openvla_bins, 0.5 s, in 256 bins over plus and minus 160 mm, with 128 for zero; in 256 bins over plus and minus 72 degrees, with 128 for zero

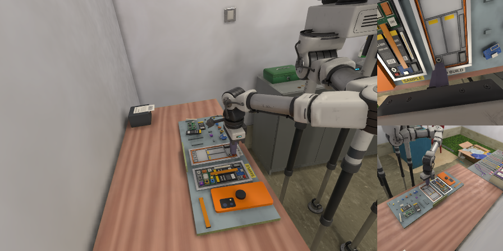R 175 99 765, 10 84 53, -13 -52 85, 0. Base. Camera 544, -11 -84 -53

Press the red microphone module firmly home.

130 142 137 128 128 128 0 128 128 128
